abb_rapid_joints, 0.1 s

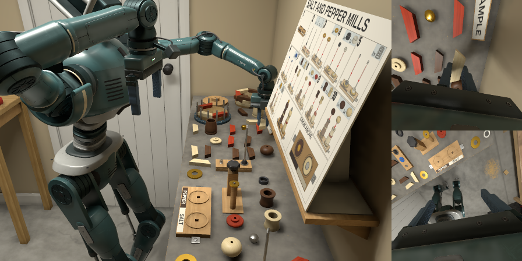R joints 138 52 -100 123 -50 97 -109, 300 -185 366, 0 0 -100, 0 -100 0, 110. L joints 95 50 -112 73 -82 73 114, 542 369 87, 1 1 -100, 100 5 1, 23. Torso joints 454. Base. Camera 646 -853 662, -28 85 -45, 95 31 0
T_ROB_R: MoveAbsJ [138.4,51.6,-100.4,122.9,-49.9,97.5,-108.8], vmax, fine, tool0;
T_ROB_R: g_MoveTo 110.0;
T_ROB_L: MoveAbsJ [94.6,49.8,-112.1,72.8,-81.9,72.9,113.9], vmax, fine, tool0;
T_ROB_L: g_MoveTo 22.8;
Set_torso [454.2];
Set_base [0.0,0.0,0.0];

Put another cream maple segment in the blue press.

T_ROB_R: MoveAbsJ [138.4,51.5,-100.4,122.9,-49.9,97.5,-108.7], vmax, fine, tool0;
T_ROB_L: MoveAbsJ [96.7,56.9,-111.9,79.5,-83.7,74.2,101.6], vmax, fine, tool0;
T_ROB_L: g_MoveTo 0.0;
Set_base [0.1,-0.2,0.0];
